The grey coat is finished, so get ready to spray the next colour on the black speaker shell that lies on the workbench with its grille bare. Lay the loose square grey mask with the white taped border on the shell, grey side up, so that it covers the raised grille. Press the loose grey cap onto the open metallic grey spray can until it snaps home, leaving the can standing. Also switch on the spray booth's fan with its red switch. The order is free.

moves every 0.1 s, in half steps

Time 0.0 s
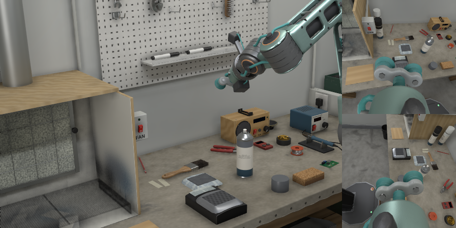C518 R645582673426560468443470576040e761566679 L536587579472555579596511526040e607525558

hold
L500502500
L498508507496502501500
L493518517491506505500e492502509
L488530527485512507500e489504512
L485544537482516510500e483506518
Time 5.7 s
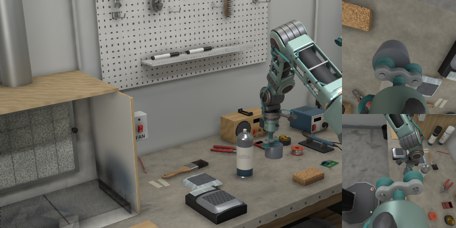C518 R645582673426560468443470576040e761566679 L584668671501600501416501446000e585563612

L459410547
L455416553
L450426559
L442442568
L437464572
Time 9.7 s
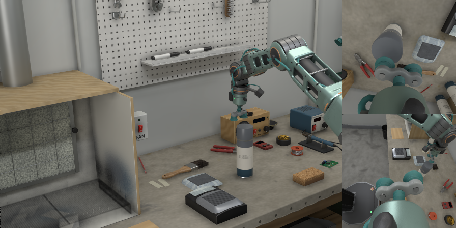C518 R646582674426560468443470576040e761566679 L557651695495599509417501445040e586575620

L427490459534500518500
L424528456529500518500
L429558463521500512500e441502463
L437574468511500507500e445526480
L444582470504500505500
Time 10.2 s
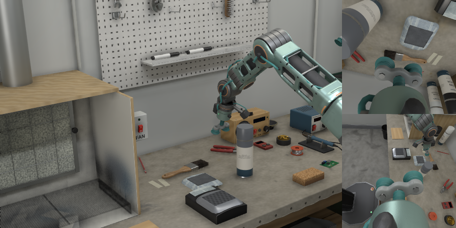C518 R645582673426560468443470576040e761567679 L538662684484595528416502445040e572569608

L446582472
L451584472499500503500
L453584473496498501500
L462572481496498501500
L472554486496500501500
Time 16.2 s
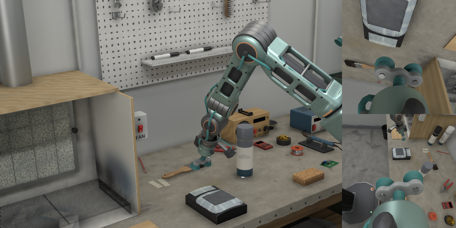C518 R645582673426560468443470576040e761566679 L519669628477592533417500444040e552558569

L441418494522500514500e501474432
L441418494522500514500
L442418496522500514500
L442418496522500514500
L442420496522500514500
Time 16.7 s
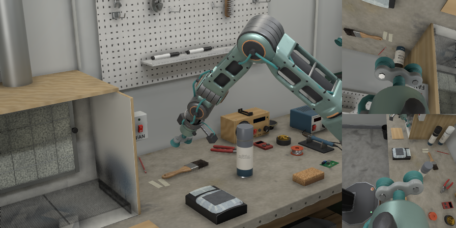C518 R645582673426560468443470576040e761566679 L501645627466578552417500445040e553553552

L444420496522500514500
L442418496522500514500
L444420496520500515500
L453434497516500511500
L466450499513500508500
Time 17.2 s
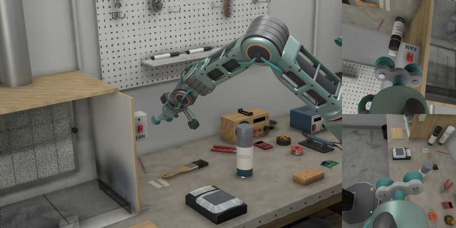C518 R645582673426560468443470576040e761566679 L487625626457564564417500445040e554552541

L480474498
hold
L500500500501500502500
hold
hold
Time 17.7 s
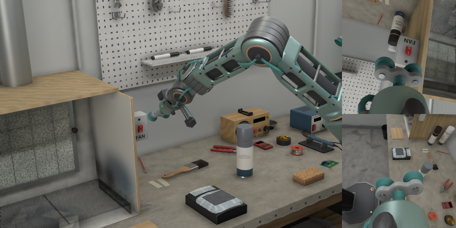C518 R645582673426560468443470576040e761566679 L486623625456562566417500445040e554552539

L494522508
L485546520
L475570532
L471580539
L473562540
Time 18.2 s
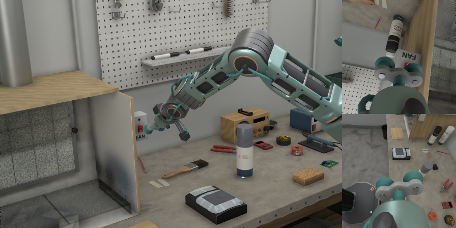C518 R645582673426560468443470576040e761566679 L480638632456562565417500445040e547560548

L477532537
L481510532
L485500526
L487498523
L486496522
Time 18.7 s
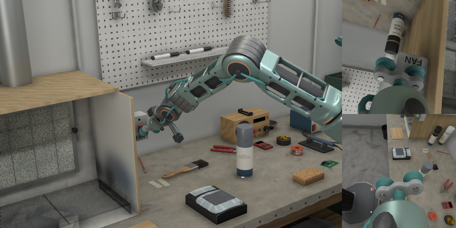C518 R646582673426560468443470576040e761566679 L476641640456562565417500445040e544566556

L484494522
L484492520
L489488516
L490486514
L492490513
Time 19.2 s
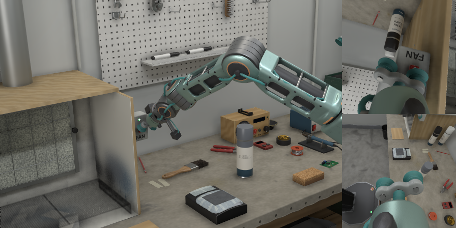C518 R646582672426560468443470576040e761566679 L474639641456562565417500444040e544566559

L494496515500504500500
hold
hold
hold
L504494501e499496485
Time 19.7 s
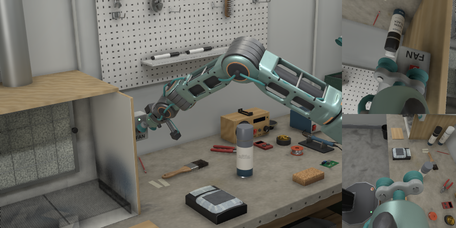C518 R646582672426560468443470576040e761566679 L474639641456561566417500444040e544567559

L515492482
L530484458
L540470438
L542448437
L539434441
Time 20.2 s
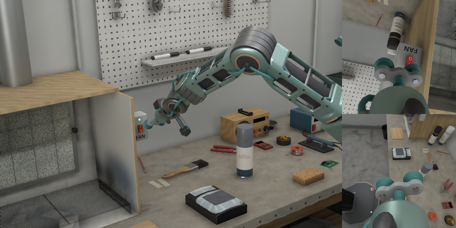C518 R645582673426560468442470576040e761566679 L483630630456561566417500445040e548558545

L535430448
L535434454
L530444465
L523456473
L512476485
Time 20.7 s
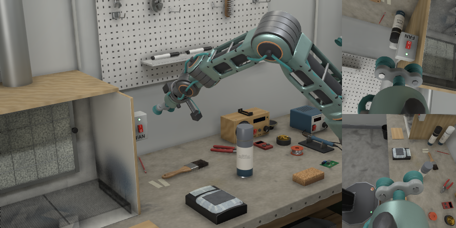C518 R646582673426560468443470576040e761566679 L490615620456561566416500445040e559548532

L503492497
hold
hold
hold
hold
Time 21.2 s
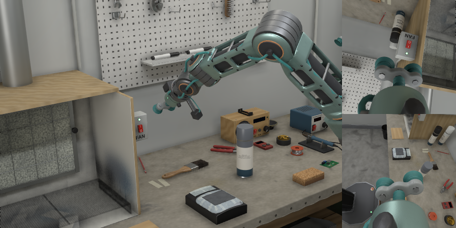C518 R645582673426560468443470576040e761566679 L490615620457561566416500445040e559548531

hold
hold
hold
L500500500
hold
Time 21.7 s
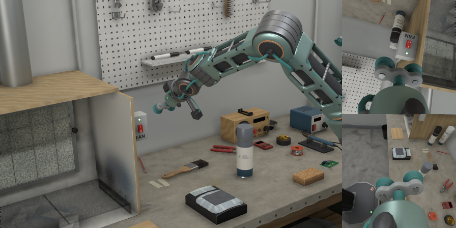C518 R645582673426560468443470576040e761566679 L490615620457561566416500445040e559548531

hold
hold
hold
hold
hold
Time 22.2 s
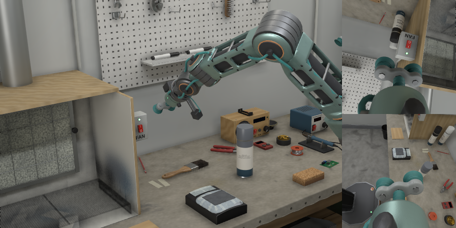C518 R645582673426560468443470576040e761566679 L490615620457561566416500445040e559548531

hold
hold
hold
hold
hold
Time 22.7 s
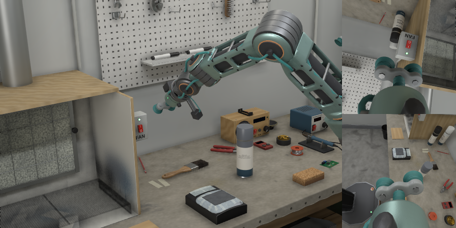C518 R645582673426560468443470576040e761566679 L490615620457561566416500445040e559548531

done
